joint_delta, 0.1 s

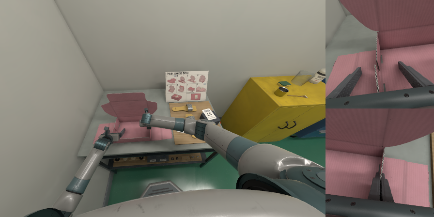R joints 44 8 -78 79 23 -78 76, 616 25 33, 38 -3 -92, -7 -100 0, 3. L joints 0 25 -19 95 5 -42 26, 618 310 20, 75 -3 -66, -4 -100 0, 116. Torso joints 914. Base. Head -8 50. Camera 126 -11 835, 64 -9 -77, -14 -99 0

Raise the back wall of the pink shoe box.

R501501502497507501495497 L492493502481481554500468 T499 B500500500
